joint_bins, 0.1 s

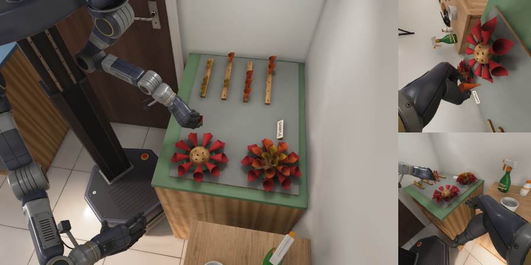R joints 17 44 -11 45 65 -104 -47, 500 -124 174, -55 42 -72, 52 85 10, 96, tips 15 -12 123, 21 106 124, 4 106 125, -13 107 122, -28 104 102. L joints 25 -35 -10 124 -12 -33 -62, 352 309 148, 30 72 -62, -88 46 10, 7, tips 15 -32 124, 15 -62 125, 6 -45 62, -10 -42 56, -22 -41 51. Torso joints 698. Base. Camera 899 -103 1066, -45 34 -83, 65 76 -5

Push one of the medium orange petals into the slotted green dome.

128 128 128 128 128 128 128 255 128 128 128 128 128 128 128 128 128 128 128 128 128 128 128 129 142 121 127 127 106 134 0 128 128 128 128 128 128 128 128 128 128 128 128 128 128 128 128 128 128 128
